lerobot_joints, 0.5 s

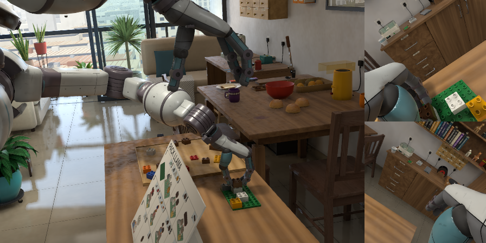R joints 18 123 23 118 103 -59 43, 600 -349 508, 0 0 -100, 100 0 0, 119, tips 21 -14 152, 30 130 154, 6 130 155. L joints 99 38 -94 98 45 -62 69, 796 86 51, -2 -2 -100, -100 6 2, 26, tips 21 -34 153, 33 -81 154, 9 -80 154. Torso joints 486. Base. Camera 391 -1149 684, 17 94 -30, 98 -21 -7
{"right_j1.pos": 18.4, "right_j2.pos": 123.2, "right_j3.pos": 22.6, "right_j4.pos": 118.4, "right_j5.pos": 103.2, "right_j6.pos": -59.2, "right_j7.pos": 42.7, "right_grip.pos": 100, "right_thumb_x.pos": 21.3, "right_thumb_y.pos": -13.6, "right_thumb_z.pos": 151.9, "right_index_x.pos": 29.9, "right_index_y.pos": 129.6, "right_index_z.pos": 153.6, "right_middle_x.pos": 5.7, "right_middle_y.pos": 130.3, "right_middle_z.pos": 154.5, "left_j1.pos": 99.5, "left_j2.pos": 38.4, "left_j3.pos": -94.1, "left_j4.pos": 97.9, "left_j5.pos": 44.7, "left_j6.pos": -61.9, "left_j7.pos": 69.4, "left_grip.pos": 22, "left_thumb_x.pos": 21.3, "left_thumb_y.pos": -34.2, "left_thumb_z.pos": 152.7, "left_index_x.pos": 33.0, "left_index_y.pos": -80.6, "left_index_z.pos": 154.2, "left_middle_x.pos": 8.8, "left_middle_y.pos": -80.1, "left_middle_z.pos": 153.9, "t1.pos": 485.6, "forward.pos": 0.0, "left.pos": 0.0, "turn_left.pos": 0.0}

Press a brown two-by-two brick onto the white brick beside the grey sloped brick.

{"right_j1.pos": 18.2, "right_j2.pos": 123.4, "right_j3.pos": 22.7, "right_j4.pos": 118.2, "right_j5.pos": 103.2, "right_j6.pos": -59.1, "right_j7.pos": 42.7, "right_grip.pos": 100, "right_thumb_x.pos": 21.2, "right_thumb_y.pos": -13.5, "right_thumb_z.pos": 151.9, "right_index_x.pos": 30.0, "right_index_y.pos": 129.5, "right_index_z.pos": 153.6, "right_middle_x.pos": 5.7, "right_middle_y.pos": 130.2, "right_middle_z.pos": 154.5, "left_j1.pos": 98.3, "left_j2.pos": 38.3, "left_j3.pos": -94.2, "left_j4.pos": 97.5, "left_j5.pos": 43.4, "left_j6.pos": -61.1, "left_j7.pos": 69.8, "left_grip.pos": 9, "left_thumb_x.pos": 23.2, "left_thumb_y.pos": -58.5, "left_thumb_z.pos": 145.7, "left_index_x.pos": 31.6, "left_index_y.pos": -68.6, "left_index_z.pos": 150.9, "left_middle_x.pos": 8.2, "left_middle_y.pos": -68.5, "left_middle_z.pos": 149.5, "t1.pos": 485.2, "forward.pos": 0.0, "left.pos": 0.0, "turn_left.pos": 0.0}
